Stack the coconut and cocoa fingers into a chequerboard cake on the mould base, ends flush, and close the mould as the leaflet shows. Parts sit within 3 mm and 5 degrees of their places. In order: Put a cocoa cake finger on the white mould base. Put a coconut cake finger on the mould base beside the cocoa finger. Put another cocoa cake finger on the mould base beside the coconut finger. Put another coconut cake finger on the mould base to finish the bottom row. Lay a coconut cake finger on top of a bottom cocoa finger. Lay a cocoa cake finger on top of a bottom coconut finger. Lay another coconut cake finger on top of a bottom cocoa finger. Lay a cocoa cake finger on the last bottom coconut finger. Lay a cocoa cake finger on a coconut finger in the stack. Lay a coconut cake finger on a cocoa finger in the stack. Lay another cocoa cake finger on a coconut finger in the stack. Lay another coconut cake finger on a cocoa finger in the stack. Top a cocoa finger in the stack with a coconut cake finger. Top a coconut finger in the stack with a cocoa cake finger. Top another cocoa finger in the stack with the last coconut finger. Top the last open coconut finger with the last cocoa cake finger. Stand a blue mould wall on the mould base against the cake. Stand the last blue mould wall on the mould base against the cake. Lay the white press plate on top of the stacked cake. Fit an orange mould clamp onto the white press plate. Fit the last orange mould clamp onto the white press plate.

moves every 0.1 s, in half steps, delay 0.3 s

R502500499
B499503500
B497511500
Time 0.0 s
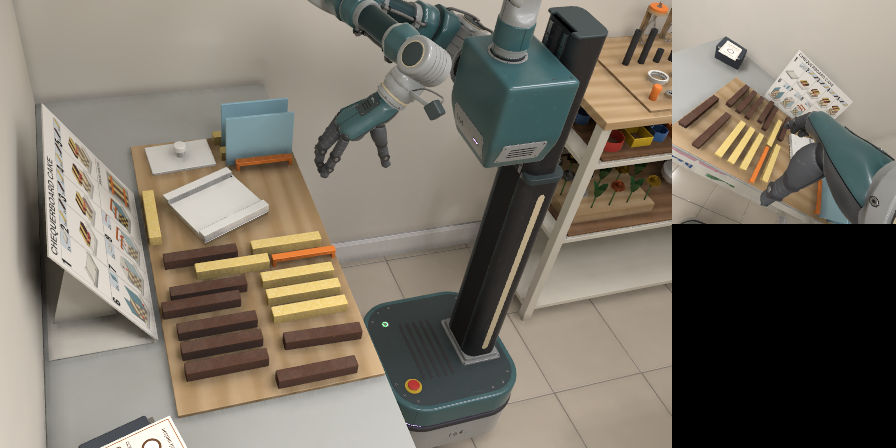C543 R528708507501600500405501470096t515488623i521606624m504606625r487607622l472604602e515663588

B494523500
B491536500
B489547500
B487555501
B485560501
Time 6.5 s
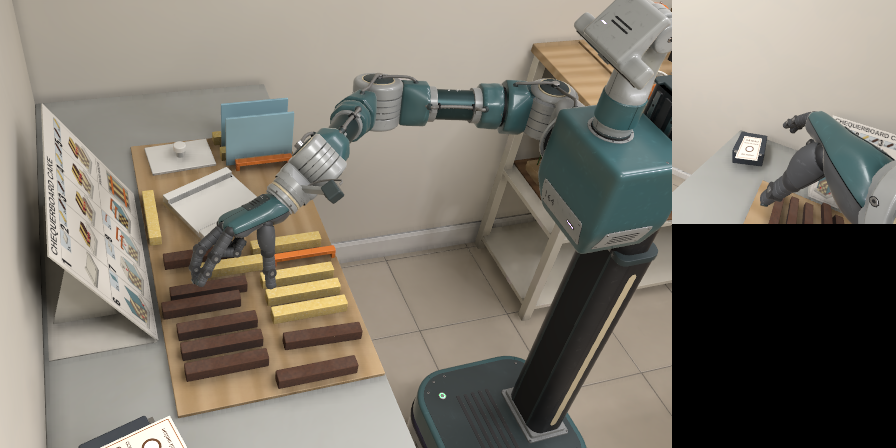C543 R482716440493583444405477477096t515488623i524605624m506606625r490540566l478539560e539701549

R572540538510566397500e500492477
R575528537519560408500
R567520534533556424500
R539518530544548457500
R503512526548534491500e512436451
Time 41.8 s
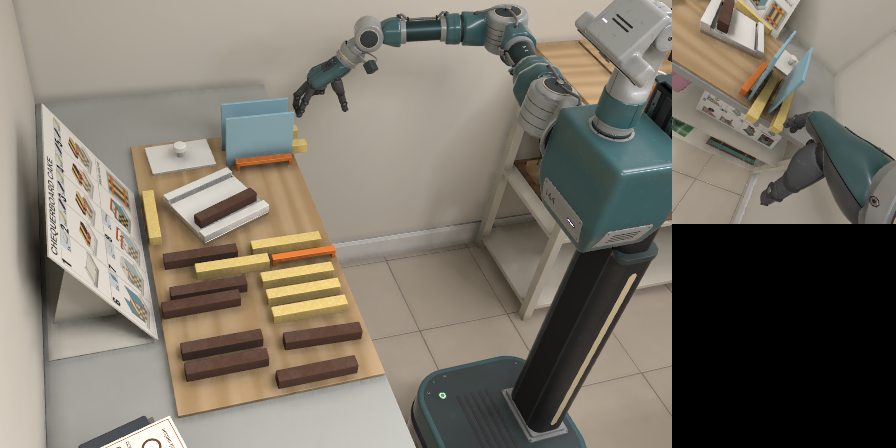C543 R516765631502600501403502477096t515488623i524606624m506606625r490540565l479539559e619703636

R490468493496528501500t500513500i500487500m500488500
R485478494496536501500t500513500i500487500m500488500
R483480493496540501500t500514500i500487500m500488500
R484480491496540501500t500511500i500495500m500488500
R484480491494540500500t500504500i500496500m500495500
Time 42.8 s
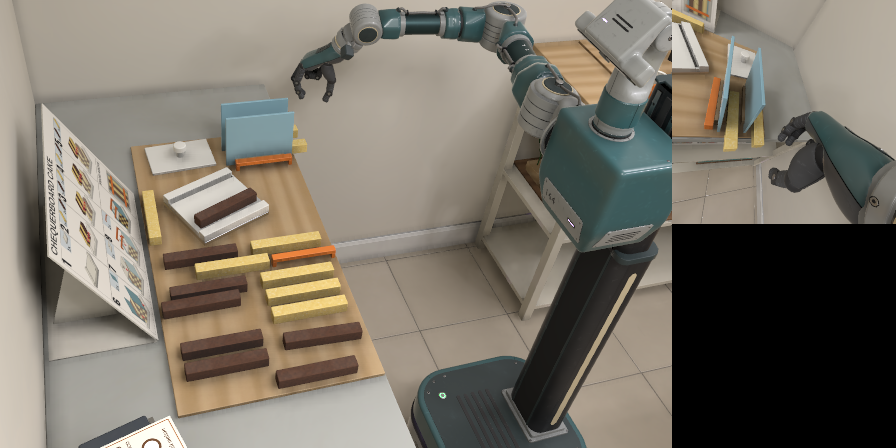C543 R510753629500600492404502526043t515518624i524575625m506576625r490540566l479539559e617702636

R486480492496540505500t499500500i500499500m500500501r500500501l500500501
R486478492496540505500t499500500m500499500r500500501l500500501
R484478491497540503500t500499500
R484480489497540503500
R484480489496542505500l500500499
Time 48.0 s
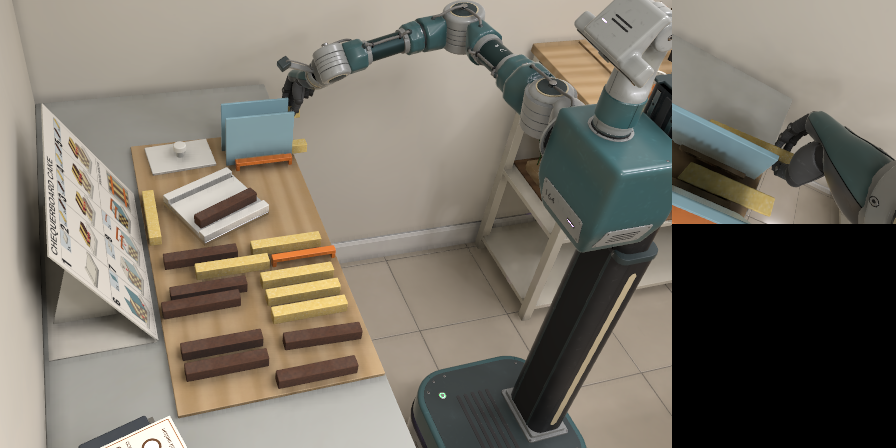C543 R497759624478597494470500595017t515529624i524560626m507561624r490542556l478542550e593701630

R494394471498494499500
R488408450500490500500
R478442425500486500500
R471476406500482500500
R468510397500478500500
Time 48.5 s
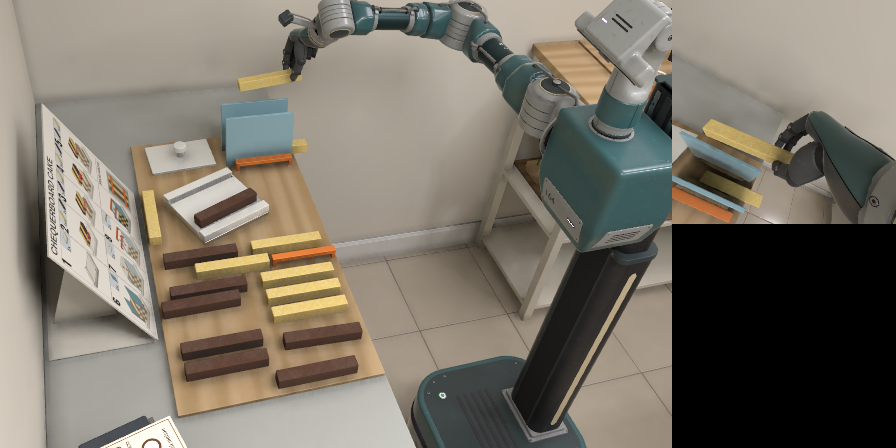C543 R496731620479597492468500595017t515529624i524560626m507561624r490542556l478542550e592699629

R468530397500478500500
R471544402499480502500
R472548404499480502500
R472552404500480500500t501509498m499498500r500501500
R472552404500480500500e453498467
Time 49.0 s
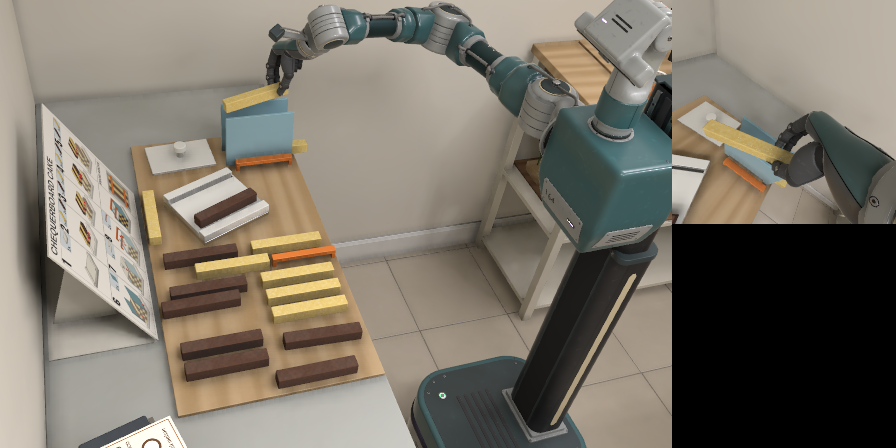C543 R488730596481598489452500588017t515529624i524560626m507561624r490542556l478542550e580699623

R471556406499482502500e456496466
R474558413499482502500
R481570432500486500500
R488576455500490500500
R496568478
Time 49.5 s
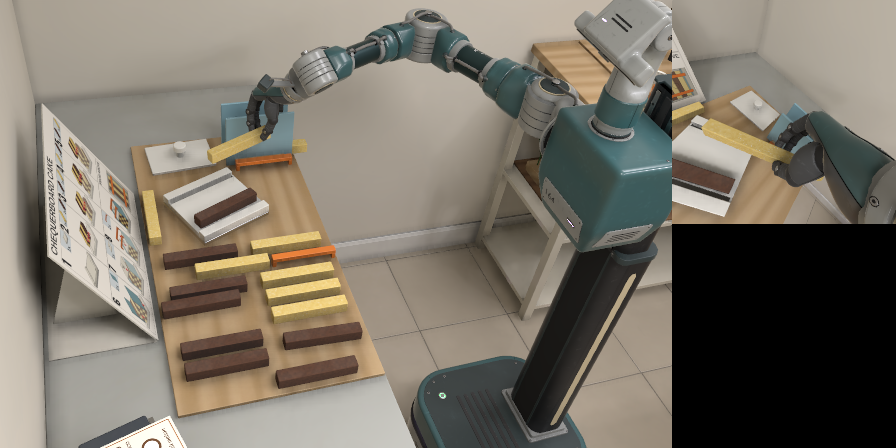C543 R481745572482597486438500579017t515529624i524560626m506562625r490543556l478542550e568700615

R502550492499498502500
R502524499
hold
R502498499
hold
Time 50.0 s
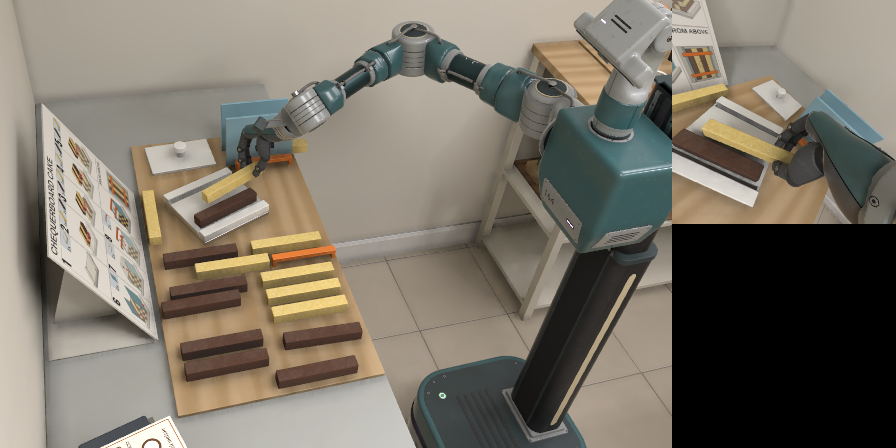C543 R478761563484597485433500575017t515529624i524560626m506562625r490543556l478542550e563705609

hold
hold
R503514503494502505500
R503528505489506507500
R503536503
R503530497
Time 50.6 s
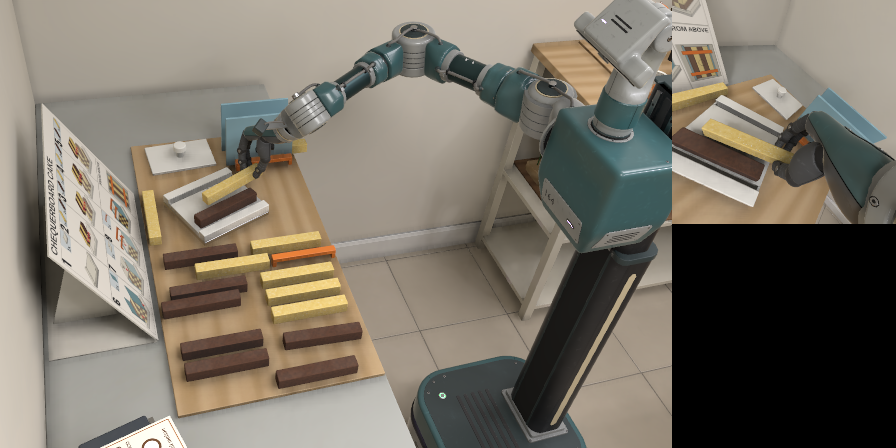C543 R478761563483597485433500575017t515529624i524560626m506562625r490543556l478542550e563706609

R504524495
R503516497
R504510499
R504506499
Re498492499
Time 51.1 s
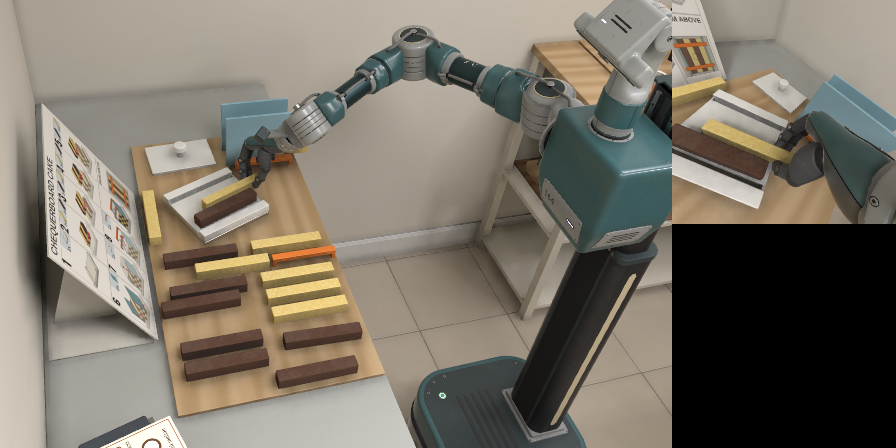C543 R478769564480596481435502576017t515529624i524560626m506562625r490543556l478542550e564708610

hold
hold
hold
Rt501504499i500498499m500499500
Rt500501500i500500501m500499500
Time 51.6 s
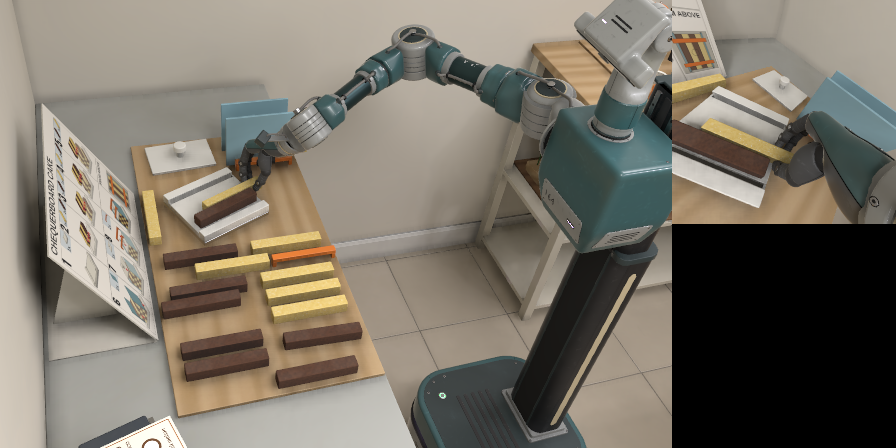C543 R478771564480596481435502576017t515529624i524560626m506562625r490543556l478542550e564708610

Rt500499500i500501500m500501500
Rt500498500i500501500m500502500
Rt500498500i500502499m500503500
Rt500498500i500503500m500503500
Rt500492500i500511500m500508500r500498503l500499503
Rt500492500i500511500m500509500r500497504
Rr500498507l501498506
Rt501498500l500499503
Rr500500504
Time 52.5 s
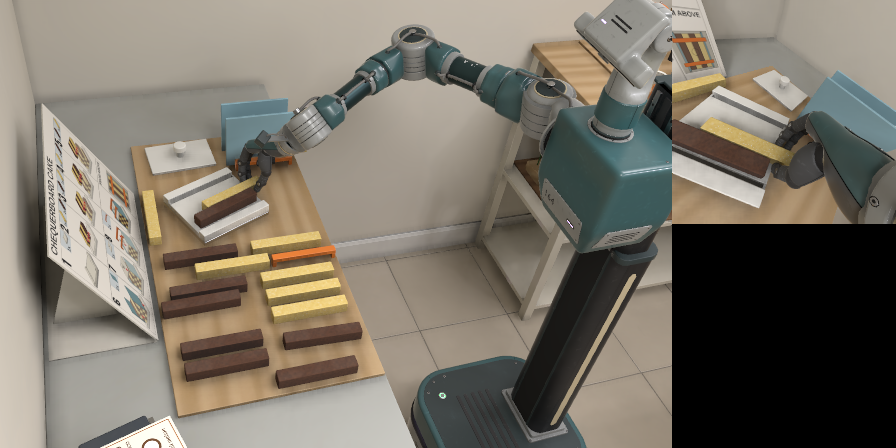C543 R478771564480596481435502576027t514525624i524566626m506567625r490543557l478542551e564708610

Rl500500502
Rr500500502
Rr500500502
R507496504l500500502
R517496511504500499500
R529494521512500495500
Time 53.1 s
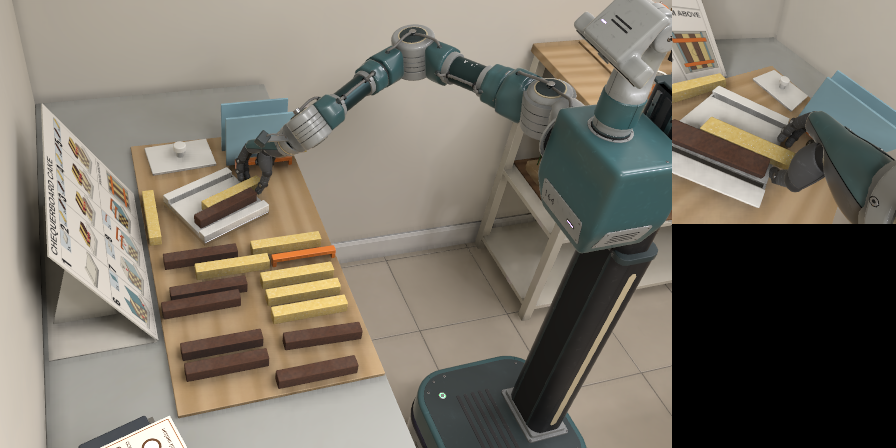C543 R478771563480596481435502576040t515519624i524574626m506574625r490540564l478540557e564708610

R536494525521500492500l501499501
R526494524526500489500
R504498522526500489500
R486498521524500490500
R481498522523500492500
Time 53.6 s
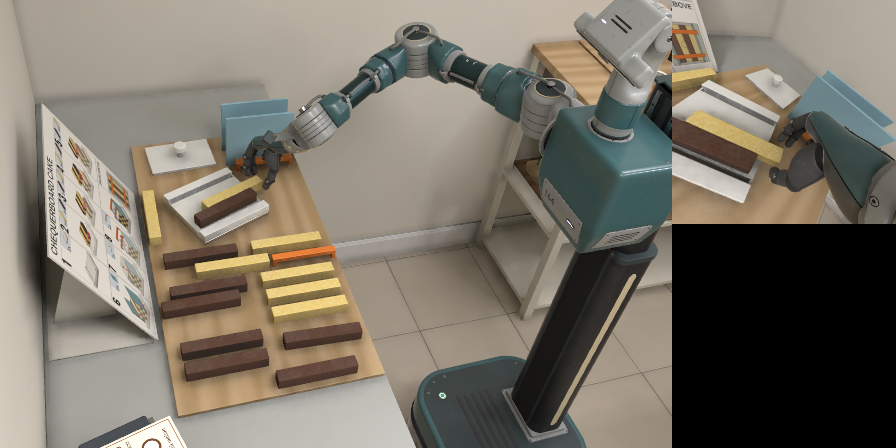C543 R483770568483598488435498576040t515519624i524574626m506574625r490540566l478539559e566707612

R481498513519500493500
R484498499
R485498487
R487498486
R489498486
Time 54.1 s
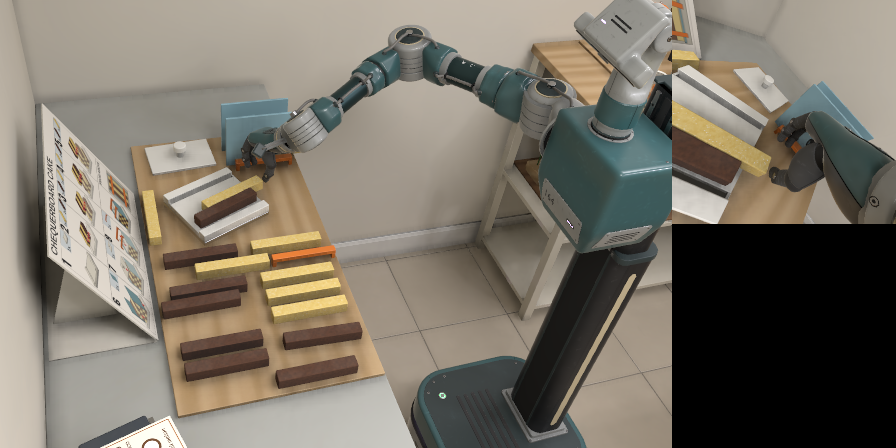C543 R481770574491599508435488575040t515519624i524574626m506574625r490540566l479539560e561707607

R489498486
R487498486
R487498486
R489496488
R489496486
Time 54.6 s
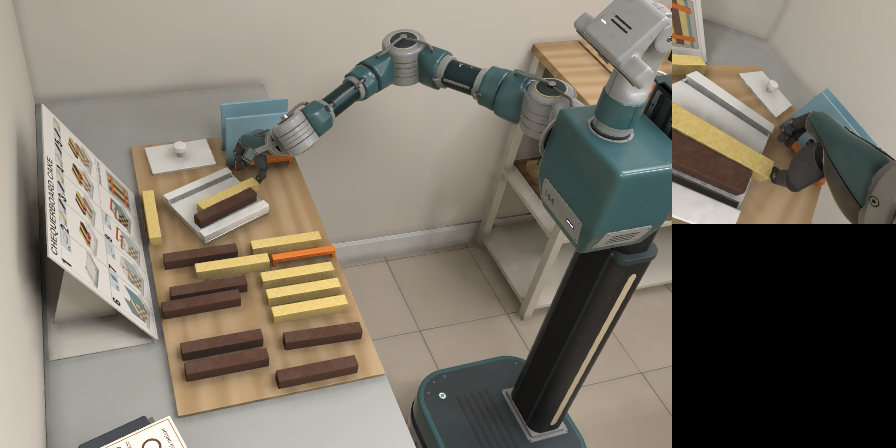C543 R477770571491599509435487575040t515519624i524574626m506574625r490540566l479539560e558708603

R491498489
R495498490
R498498493
hold
hold
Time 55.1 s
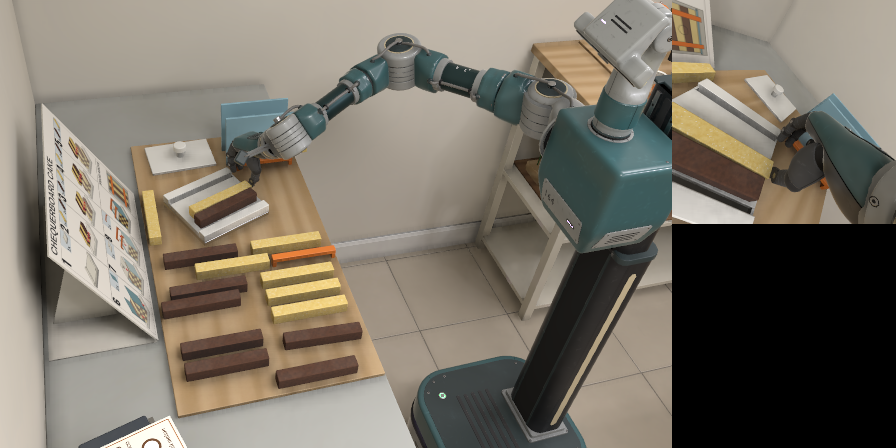C543 R473770568491599509435487575040t515519624i524574626m506574625r490540566l479539560e555708600

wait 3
R507484504
R510470507
R506456500497500497500
R497456489492498491500e493480494
R483466474484500485500e483480478
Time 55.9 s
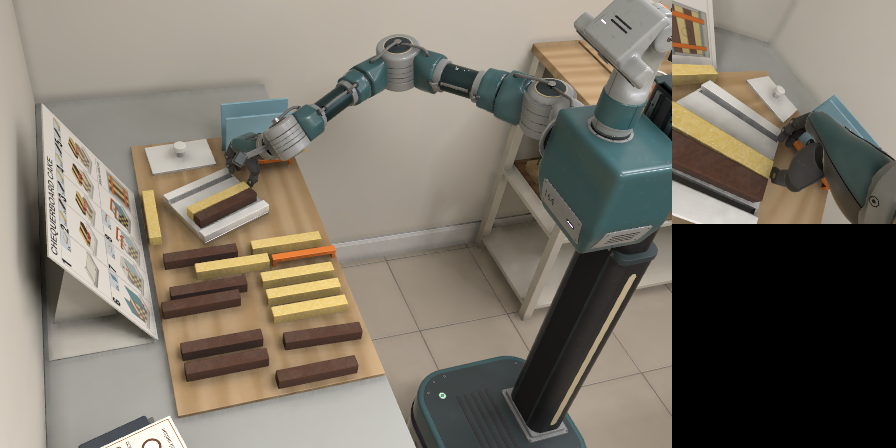C543 R473769568491599510435487574040t515519624i524574626m506574625r490540566l479539560e555708599

R473482463477500481500
R467494457472500475500
R467496457468498474500
R467496455468498474500
R467496455470500474500
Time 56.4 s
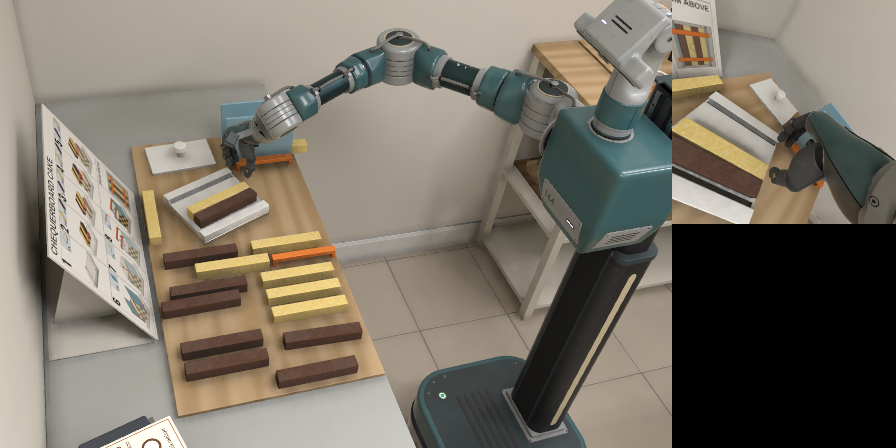C543 R471761564501600499434501575040t515519624i524574626m506574625r490540566l479539560e553704597

R469496455472500475500
R472500460473500478500
R479508471480500484500
R489514480486500490500
R498512491
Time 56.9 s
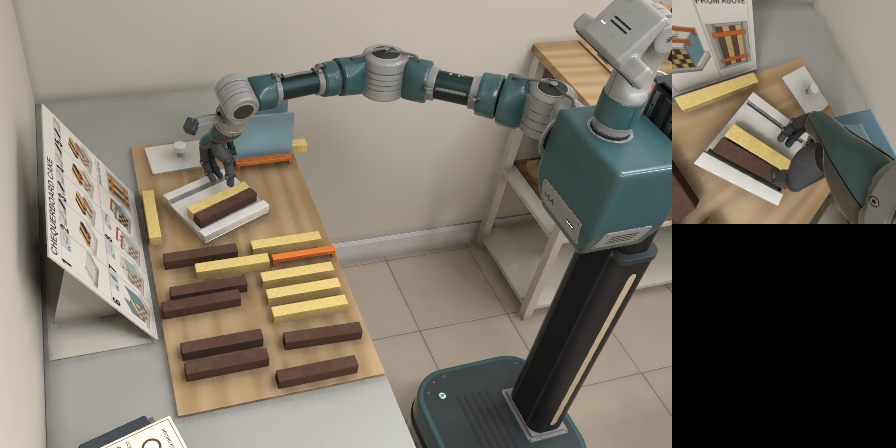C543 R462760551525593473438537569040t515519624i524574626m506574625r490540566l479539560e544705579

hold
hold
hold
hold
R507498498500500500500
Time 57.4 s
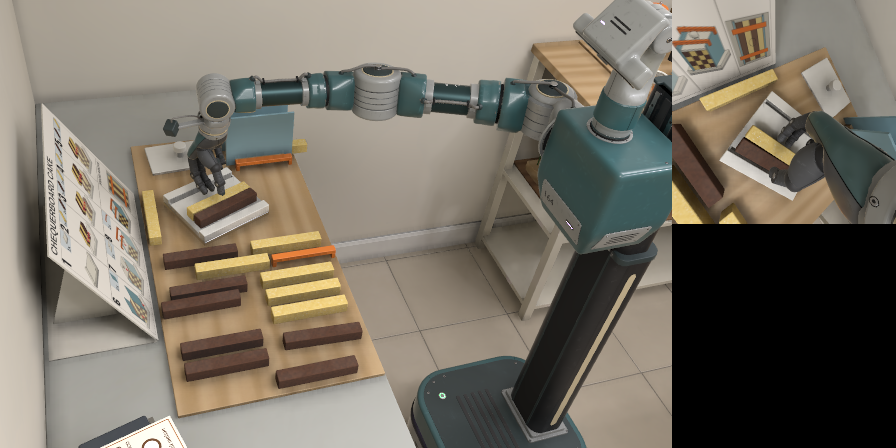C543 R459763546533587463442550564040t515519624i524574626m506574625r490540566l479539560e541705564

hold
hold
R504498499
hold
R501504498
R496518499
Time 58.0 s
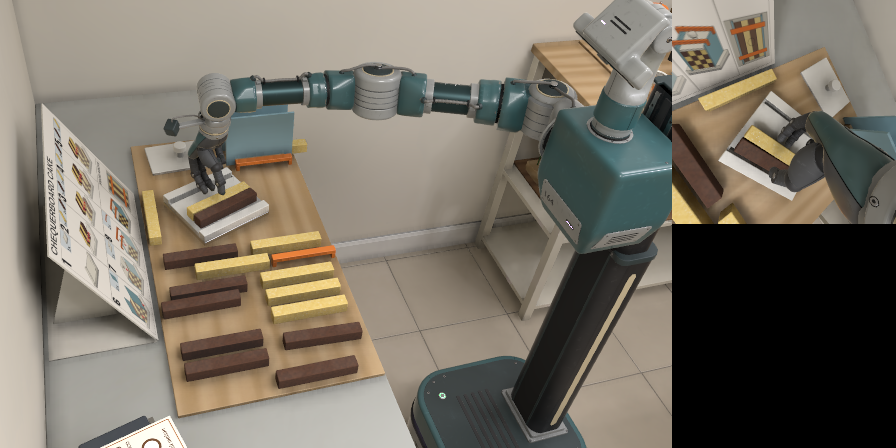C543 R459763547533587463442550564040t515519624i524574626m506574625r490540566l479539560e541705565

R497526497
R503524497
R507514498
R511506497500502500500
R512500493
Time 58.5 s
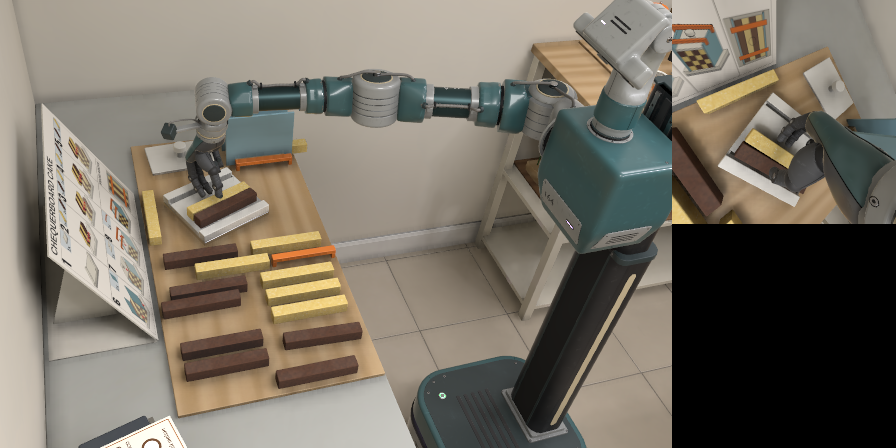C543 R457766547533587463442550564040t515519624i524574626m506574625r490540566l479539560e540706557

R512498495500500500500
hold
hold
hold
hold
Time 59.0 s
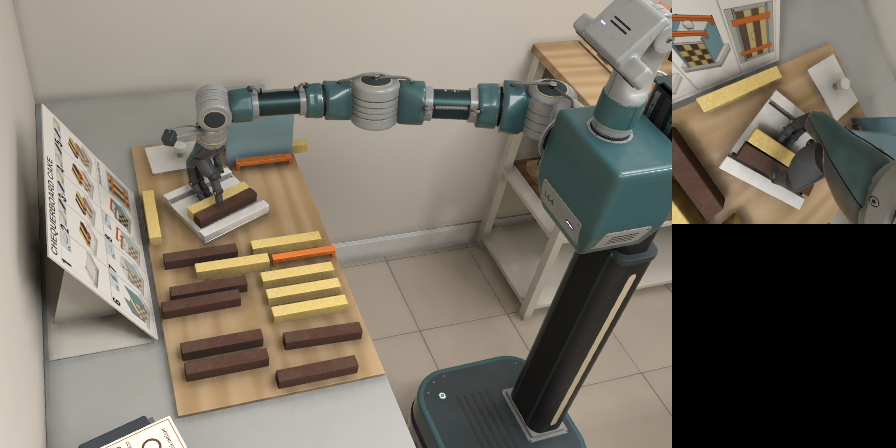C543 R458768546533587463442550565040t515519624i524574626m506574625r490540566l479539560e540707559

hold
hold
hold
hold
hold
R509498497
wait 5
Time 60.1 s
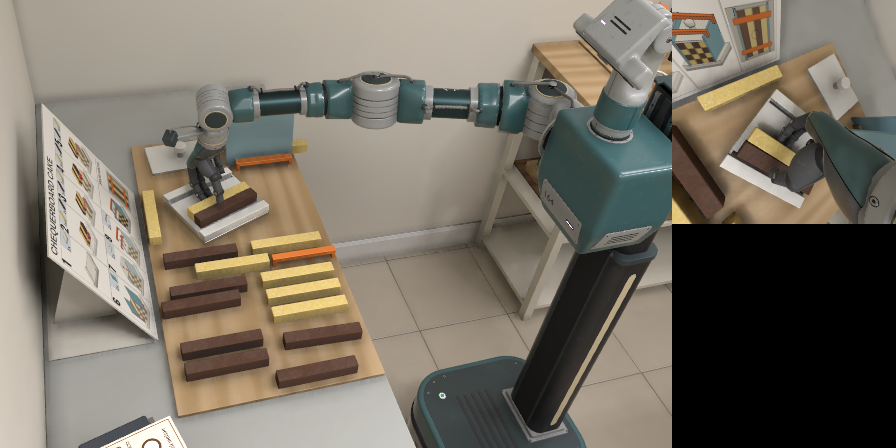C543 R458768546533587463442550564040t515519624i524574626m506574625r490540566l479539560e540708560

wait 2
R504496501
R503492503
R501476504
R503460505
R508450494501504502500
R513454485504508507500
R519470472507514512500e513496569
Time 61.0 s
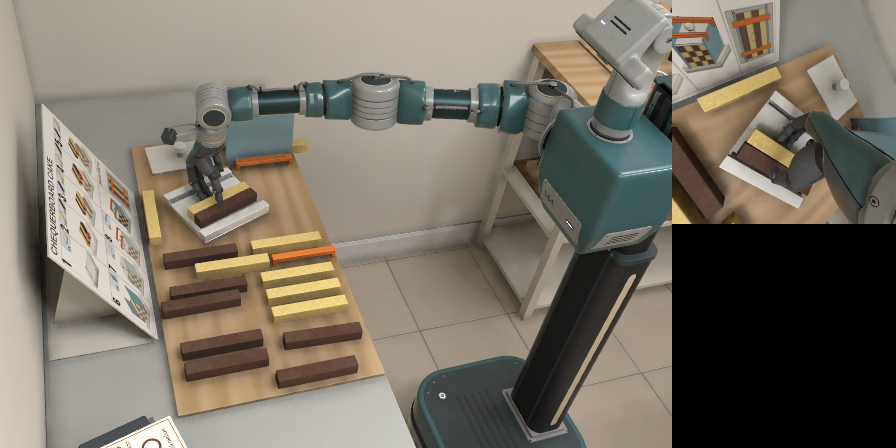C543 R457767546533587463442550564040t515519624i524574626m506574625r490540566l479539560e540706557

R521488456508520517500e511498553
R525500443508524521500
R524504438510524522500
R524506440512526522500
R524506440513526520500
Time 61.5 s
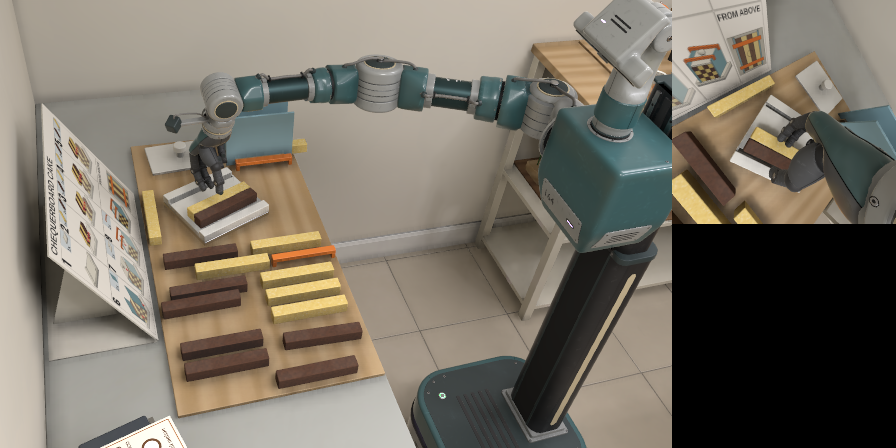C543 R459758541523590464445543572040t515519624i524574626m506574625r490540566l479539560e542703570

R524504440515526521500
R524506438515526521500
R523516442513524519500
R521530450512520516500
R514538467509514511500
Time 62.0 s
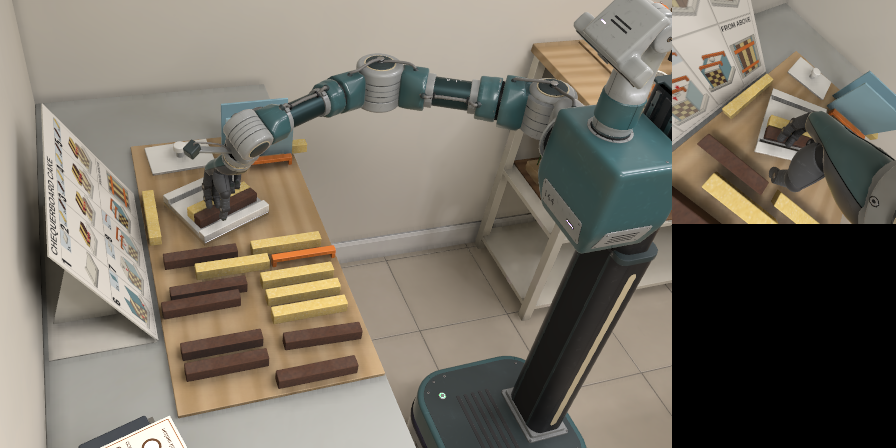C543 R464760526497596471456525587040t515519624i524574626m506574625r490540566l479539560e542705571

R508536481505508506500e499514475
R504522495
hold
hold
hold
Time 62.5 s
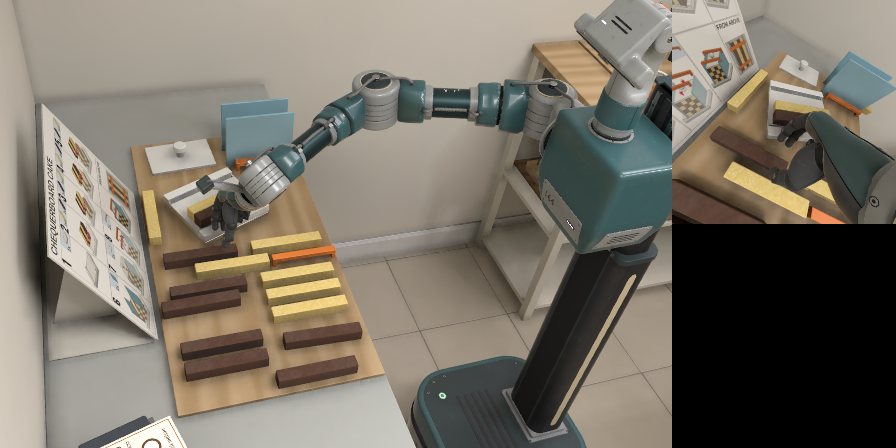C543 R467767516482597482468512594040t515519624i524574626m506574625r490540566l479539560e541709562

R502498499
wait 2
R497520495513504504500t500505500i499494500m501495500
R494540492525506507500
R496542493521504506500t500505500i500494500
R500528500t500504500i500494500m500495500
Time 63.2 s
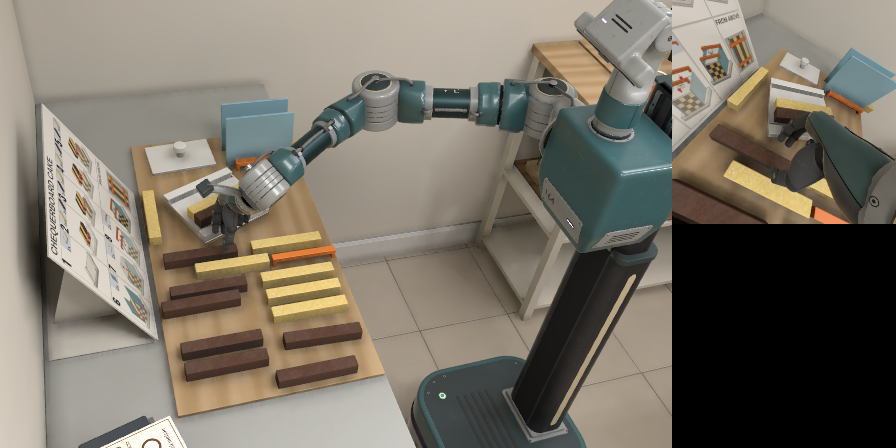C543 R468769516482597482468512594040t515519624i524574626m506574625r490540566l479539560e541709562

R503514505t500504500i500494500m500495500
Rt500504500i500494500m500495500
Rt500504500i500494500m500495500
Rt499500500i500499500m500495500
Rt500503499i500497499m499499499
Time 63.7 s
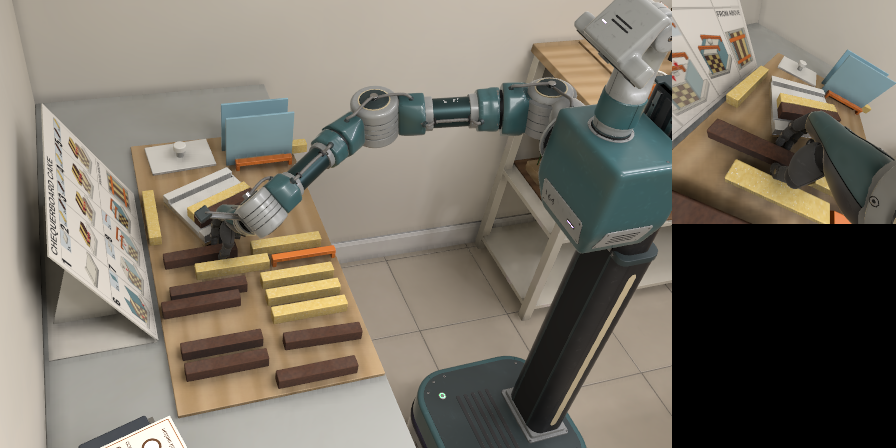C543 R466777516478597494471500596025t515525624i524565626m507566625r490540566l479539560e541713554

R502500499t500509498i499496498m499498498r500500498l500501498
Rt501513497i499495498m499498498r500500497l501500497
Rt501511498m500497499l501500497
R504486501i499494499m500496499r500500497l501500497
R503462503r500500497
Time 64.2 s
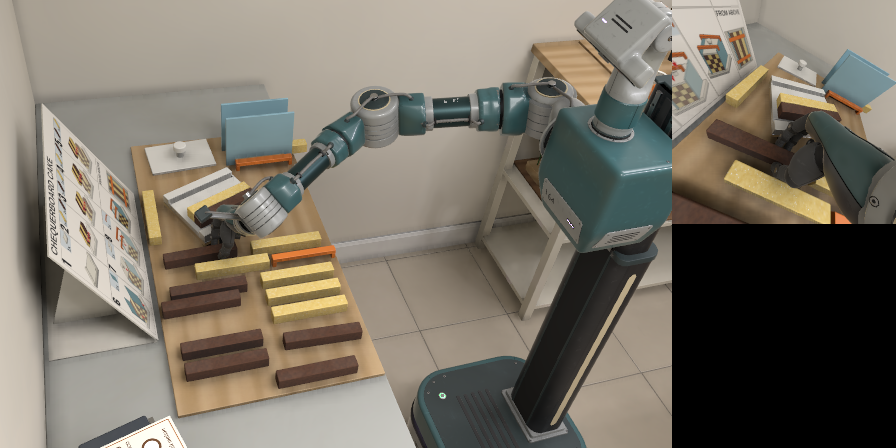C543 R466777516478597494471500596021t515527624i524562625m506563625r490540565l479539559e541714554

R504440520500496500500l500500498
R508430542500490500500i499494498r500500497l500500498e502460563
R512436572501484498500e509460590
R515450592500478500500r499500497l500501498e518466608
R516468603500476500500
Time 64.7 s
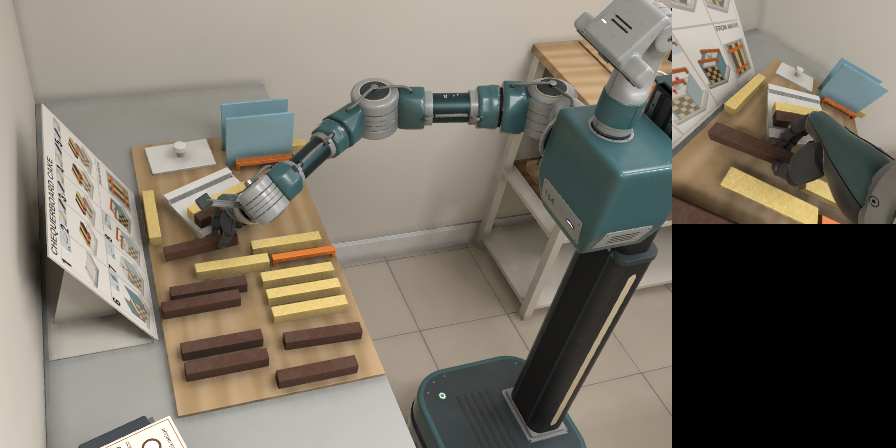C543 R466769519479597493469500595018t515529624i523561626m506562625r491540561l479539555e540711557

R516476609500474500500
R516480609501474498500r500501499l500501499
R516482609501474498500
R515488605500476500500
R515496598500478500500t500509497r500501499l500501499e558492580
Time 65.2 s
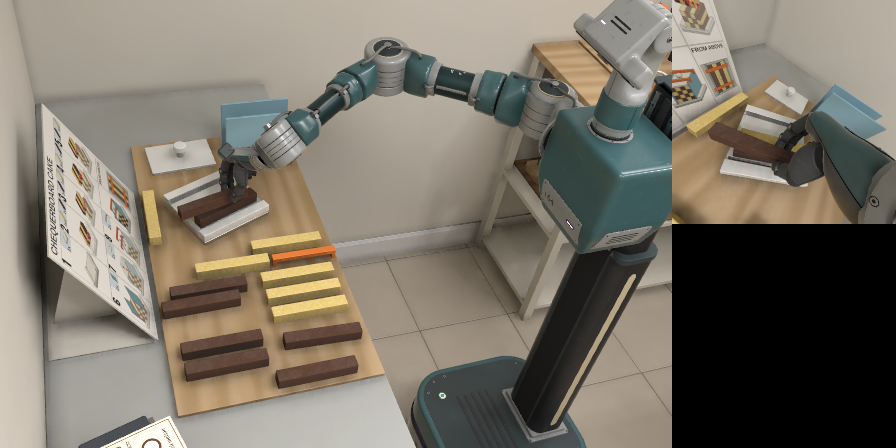C543 R469759544480597489450499587017t515529624i523560625m506562624r490540558l479540552e546703585

R513510577500482500500
R509524547500488500500
R504528520t501508498r500502499
hold
R502502501
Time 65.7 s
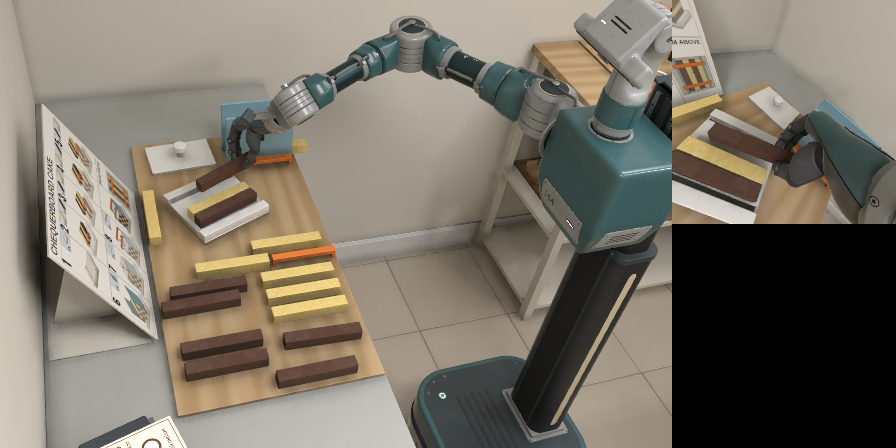C543 R472758568483597486435500576017t515529624i523560625m506562625r490541557l478542551e561701607

hold
hold
hold
R511514499494508505500
R518530497491514508500
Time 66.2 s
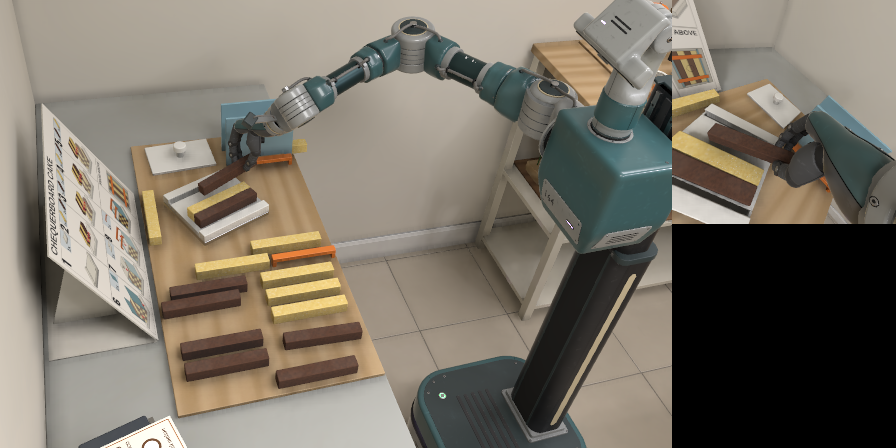C543 R472762569483598486434500575017t515529624i523560625m506562625r490543556l478542551e562703609

R516536496494512507500
R507532496
R504524495
R503516497
R505510497
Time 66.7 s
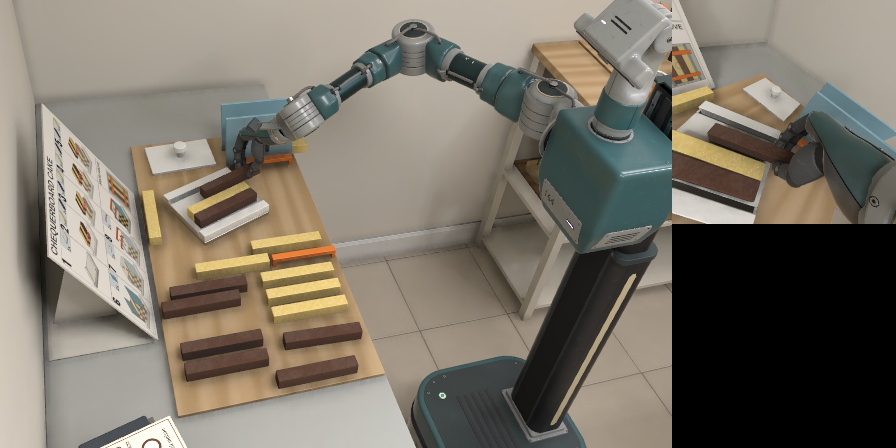C543 R475767569478596483439500580017t515529624i523560625m506562624r490543556l478542551e563705610

R504506499
hold
hold
R502496499
R502494499
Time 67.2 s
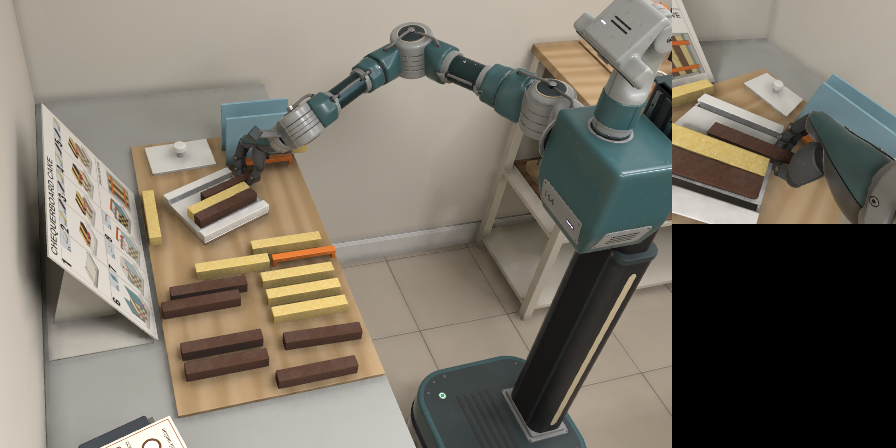C543 R475771568478596483439500580017t515529624i523560625m506562625r490543556l478542551e563706609

R505494497
R506496493
R506500495
R503502497
R502502499
hold
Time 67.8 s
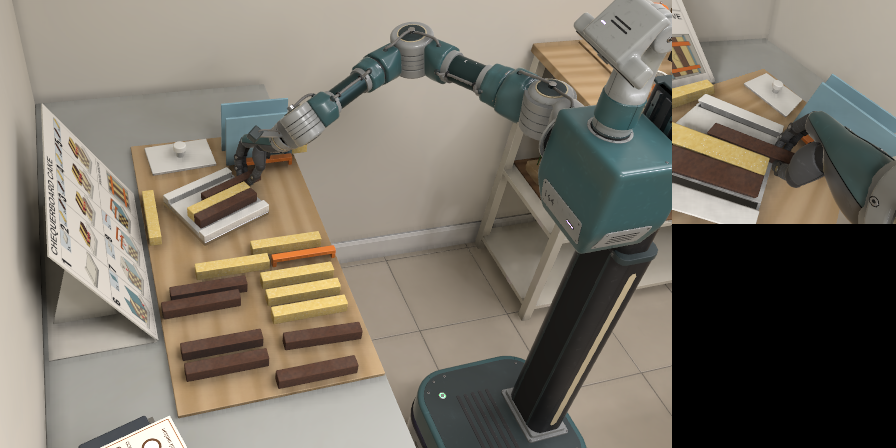C543 R475771568478596483439500580017t515529624i523560625m506562624r490543556l478542551e563706609

hold
Rt501506499i500496499m500498500
Rt500502500i500499500m500499500
Rt500499500i500501500m500501500
Rt500499500i500501500
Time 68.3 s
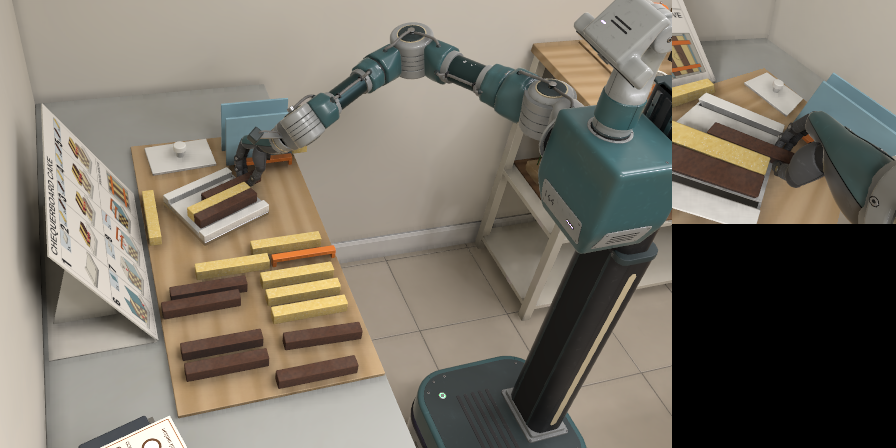C543 R475771568478596483439500580017t515529624i523560625m506562625r490543556l478542551e563706609

Rt500498500i500502500m500502500
Rt500498500i500503500m500503500
Rt500495500i500507500m500506500r500499501l500499501
Rt500492500i500511500m500509500r500499502
Rt500494500m500508500r500498506l501498505
Rr500499504l501499503
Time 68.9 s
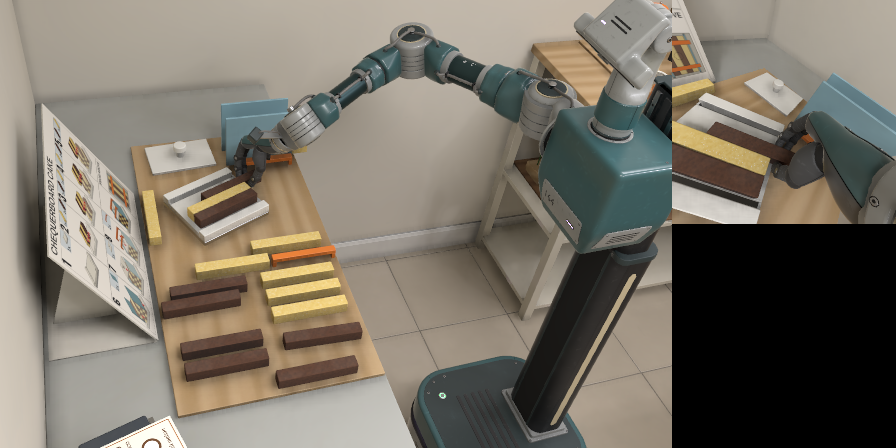C543 R475771568479596483439501580024t515526624i524564626m506565625r490543556l478542551e563706609

Rr500499507l500499503
Rl500499504
Rr500499504
Rl501500503
R506496500502500501500
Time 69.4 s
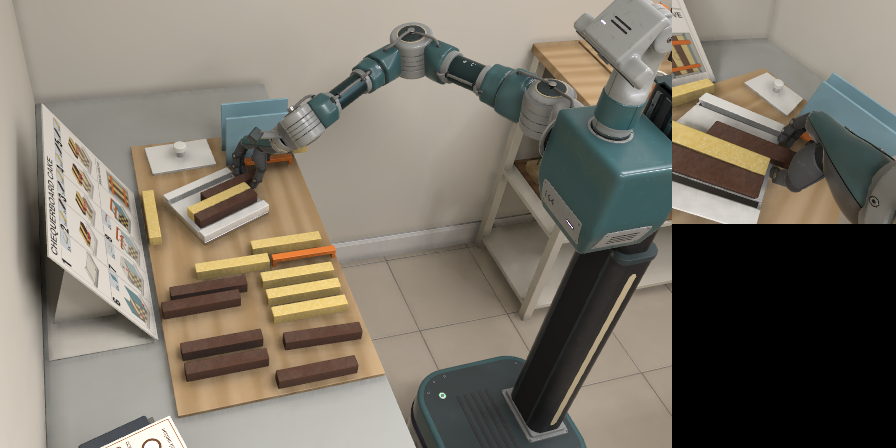C543 R475771568479596483439501580040t514519624i524574626m506574625r490541563l478540555e563706609

R518494510512500501500
R532490520524500503500l500500501
R536490521530500505500
R533492516532500505500e500494500
R530494513534500504500
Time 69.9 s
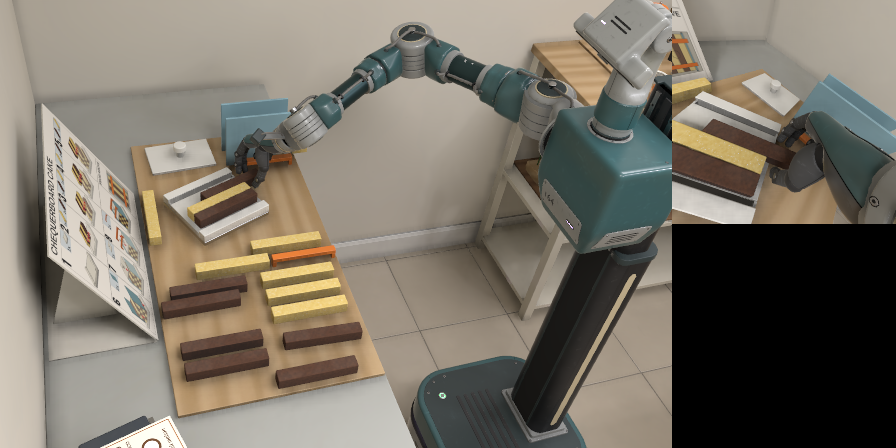C543 R477771569478597488439496579040t514519624i524574626m506574625r490540566l479539559e563706610

R526492512534500504500
R510496515530500503500
R492496521528500504500
R482496524526500504500
R481498522524498503500
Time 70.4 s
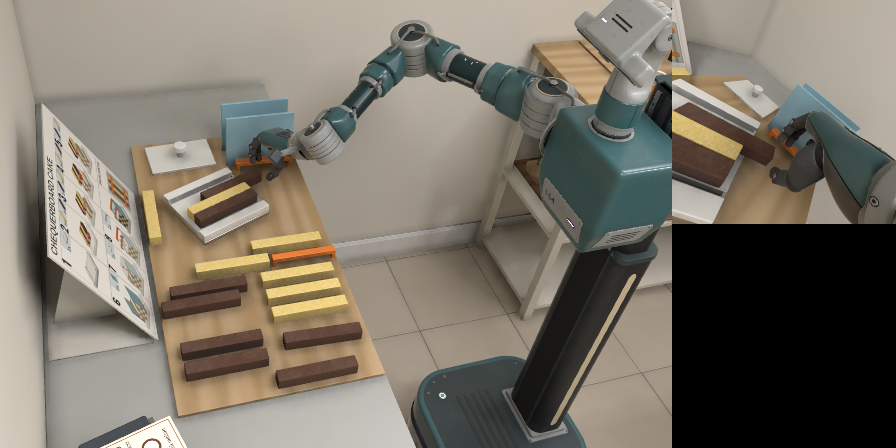C543 R484769575474595516440471575040t514519624i524574626m506574625r490540566l479539560e563705610

R481498507516498503500
R484498491506500502500
R486496483
R486496483
R486498485
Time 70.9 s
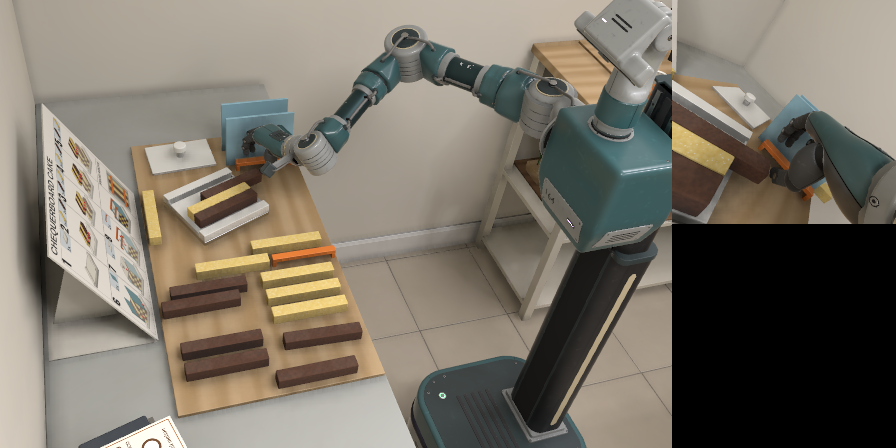C543 R479769580471590533440456567040t514519624i524574626m506574625r490540566l479539560e560707606

R486498485
R487498486
R488498484e485494481
R486498483e483496478
R486496485
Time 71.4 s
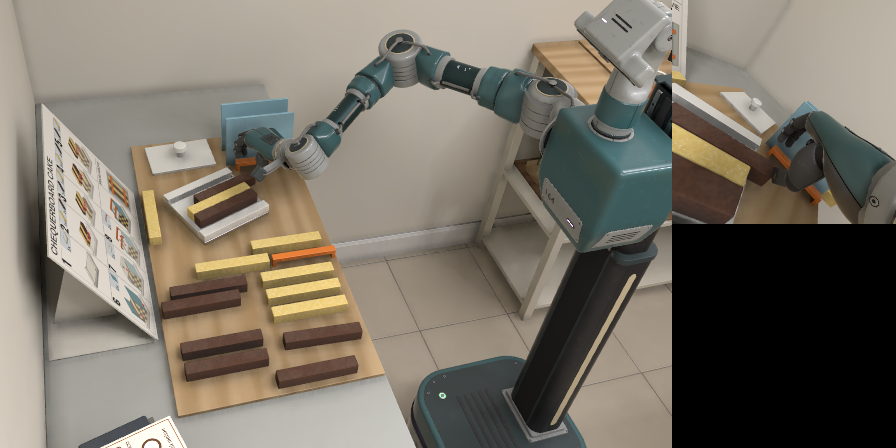C543 R475768576471590533440456567040t514519624i524574626m506574625r490540566l479539560e557708602

R487498486
R487498486
R491498487
R496498493
R499498498
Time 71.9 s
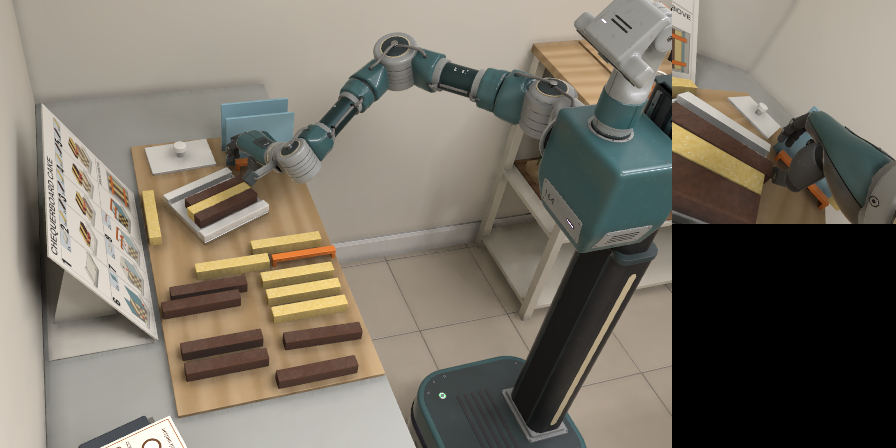C543 R471768573471590533440456567040t514519624i524574626m506574625r490540566l479539560e554707598

R501498498
hold
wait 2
R504496499
R507484504
R514474508
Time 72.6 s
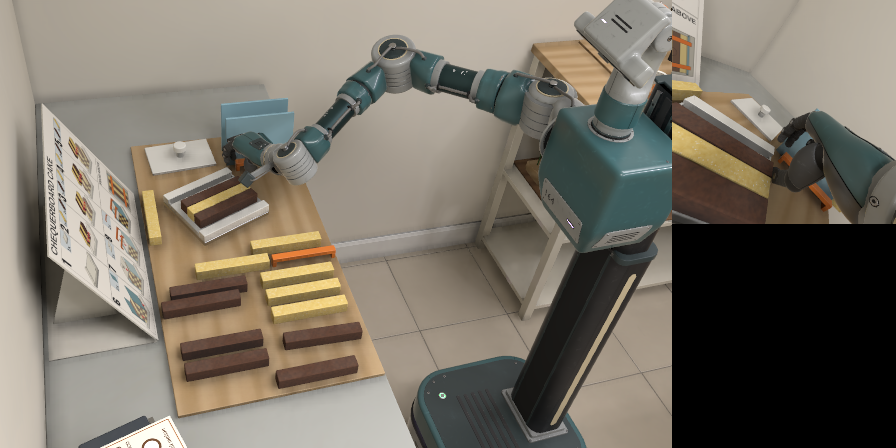C543 R470768571471590533440456567040t514519624i524574626m506574625r490540566l479539560e552708596

R533476510496504499500
R552488507490508497500
R571494508486510498500
R586496511484512497500e536492546
R597494516480514496500e543490550
